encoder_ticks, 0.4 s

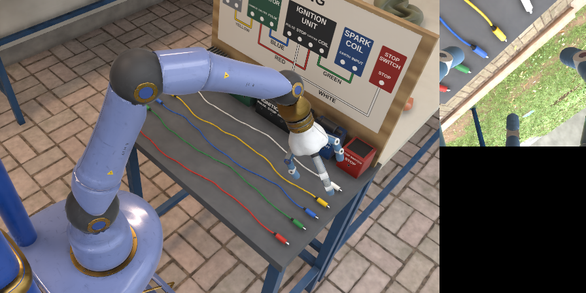R joints 22 16 -2 99 -29 46 62, 507 -290 127, 18 -47 -86, 32 -80 50, 114, tips 0 -66 147, 56 32 147, -56 32 147. Torso joints 377. Base. Camera -163 -535 910, 52 44 -73, 69 -72 5
2294,2232,2026,3177,1718,2576,2753,114,0,-66,147,56,32,147,-56,32,147,377,0,0,2048

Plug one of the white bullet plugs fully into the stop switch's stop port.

2267,2335,2022,3103,1703,2551,2795,85,0,-55,147,41,23,147,-41,23,147,377,0,0,2048
